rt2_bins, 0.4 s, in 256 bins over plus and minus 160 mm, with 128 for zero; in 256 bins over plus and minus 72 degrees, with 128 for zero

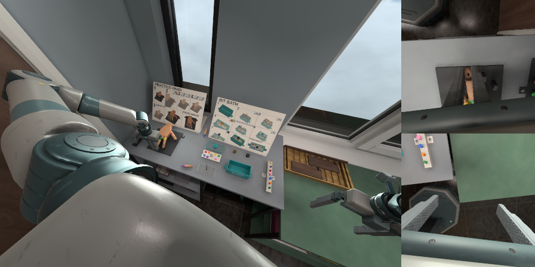R 445 -321 244, 1 0 -100, 0 -100 0, 128. L 320 550 72, 1 -1 -100, -35 94 -2, 14. Base. Head 35 52. Camera 115 44 815, 50 35 -79, 58 -82 0

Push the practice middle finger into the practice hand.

0 128 128 128 128 128 128 0 131 129 117 128 128 128 255 128 128 128 128 128
